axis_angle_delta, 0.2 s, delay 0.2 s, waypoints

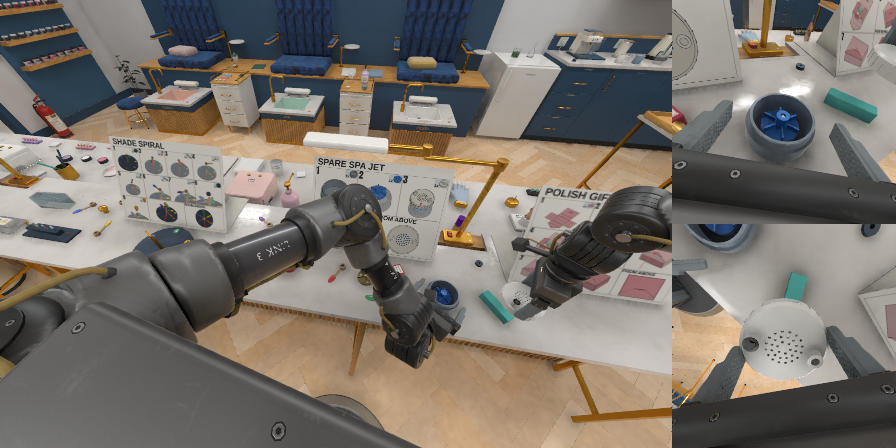R 518 -320 120, 0 0 -100, 96 -28 0, 92. L 490 -145 54, 85 -39 -36, -42 -91 0, 110. Base. Head 20 48. Camera 125 27 669, 63 23 -74, 34 -94 0

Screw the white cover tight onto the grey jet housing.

right position: 0.0 7.0 -0.4; gripper: 7.9
left position: 0.7 -0.3 -3.0; rotation: 0.77 0.63 -0.11 0.1; gripper: 10.4
base: 0.0 0.0 0.0
